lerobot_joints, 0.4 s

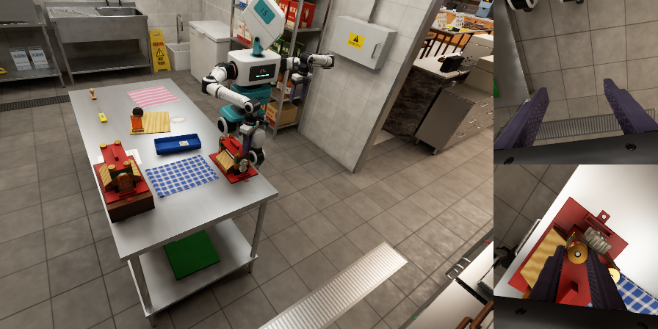R joints 99 45 -98 64 -84 92 -11, 573 -372 154, 0 -1 -100, 49 -87 1, 32. L joints 108 36 -80 111 111 -103 80, 373 124 266, -1 0 -100, -1 100 0, 80. Torso joints 394. Base. Camera 1503 -1067 1005, -62 47 -63, 54 84 10
{"right_j1.pos": 99.2, "right_j2.pos": 44.8, "right_j3.pos": -97.9, "right_j4.pos": 63.7, "right_j5.pos": -84.1, "right_j6.pos": 91.7, "right_j7.pos": -10.6, "right_grip.pos": 25, "left_j1.pos": 107.7, "left_j2.pos": 36.0, "left_j3.pos": -80.4, "left_j4.pos": 111.4, "left_j5.pos": 111.4, "left_j6.pos": -102.7, "left_j7.pos": 79.5, "left_grip.pos": 63, "t1.pos": 393.8, "forward.pos": 0.0, "left.pos": 0.0, "turn_left.pos": 0.0}

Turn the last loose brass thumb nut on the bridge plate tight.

{"right_j1.pos": 98.6, "right_j2.pos": 42.5, "right_j3.pos": -97.5, "right_j4.pos": 58.3, "right_j5.pos": -83.7, "right_j6.pos": 92.4, "right_j7.pos": -12.7, "right_grip.pos": 25, "left_j1.pos": 107.7, "left_j2.pos": 36.0, "left_j3.pos": -80.5, "left_j4.pos": 111.3, "left_j5.pos": 111.3, "left_j6.pos": -102.7, "left_j7.pos": 79.5, "left_grip.pos": 63, "t1.pos": 393.8, "forward.pos": -0.4, "left.pos": 0.2, "turn_left.pos": 0.0}
